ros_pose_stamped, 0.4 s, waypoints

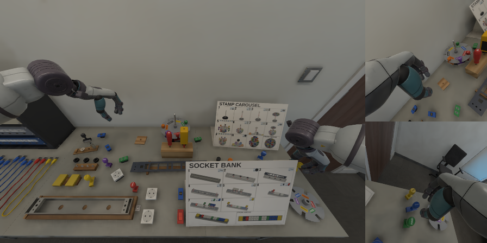R 489 -570 895, -1 0 -100, -35 -94 0, 32, tips 21 31 153, 33 85 155, 9 84 154. L 660 337 1087, 1 0 -100, -93 36 -1, 36, tips 21 -30 153, 34 -86 155, 9 -86 154. Base. Head 0 42. Camera 195 0 1458, 74 0 -67, 0 -100 0
right_pose: {position: {x: 0.4887, y: -0.5696, z: 0.8954}, orientation: {x: 0.984, y: -0.177, z: -0.004, w: 0.000}}
right_gripper: {position: 0.0324}
right_thumb: {thumb_x: 0.0210, thumb_y: 0.0314, thumb_z: 0.1534}
right_index: {index_x: 0.0335, index_y: 0.0845, index_z: 0.1545}
right_middle: {middle_x: 0.0087, middle_y: 0.0840, middle_z: 0.1543}
left_pose: {position: {x: 0.6604, y: 0.3373, z: 1.0870}, orientation: {x: -0.568, y: 0.823, z: -0.001, w: 0.003}}
left_gripper: {position: 0.0355}
left_thumb: {thumb_x: 0.0212, thumb_y: -0.0298, thumb_z: 0.1534}
left_index: {index_x: 0.0341, index_y: -0.0858, index_z: 0.1550}
left_middle: {middle_x: 0.0089, middle_y: -0.0856, middle_z: 0.1544}
base: {forward: 0.0000, left: 0.0000, turn_left: 0.000}
head: {pan: 0.000, tilt: 0.734}

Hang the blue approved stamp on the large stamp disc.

right_pose: {position: {x: 0.5016, y: -0.5779, z: 0.8748}, orientation: {x: 0.985, y: -0.173, z: -0.004, w: -0.004}}
right_thumb: {thumb_x: 0.0209, thumb_y: 0.0312, thumb_z: 0.1534}
right_index: {index_x: 0.0332, index_y: 0.0845, index_z: 0.1545}
right_middle: {middle_x: 0.0087, middle_y: 0.0839, middle_z: 0.1543}
left_pose: {position: {x: 0.6604, y: 0.3368, z: 1.0870}, orientation: {x: -0.568, y: 0.823, z: -0.001, w: 0.003}}
left_gripper: {position: 0.0356}
left_thumb: {thumb_x: 0.0214, thumb_y: -0.0294, thumb_z: 0.1535}
left_index: {index_x: 0.0341, index_y: -0.0859, index_z: 0.1550}
left_middle: {middle_x: 0.0089, middle_y: -0.0849, middle_z: 0.1549}
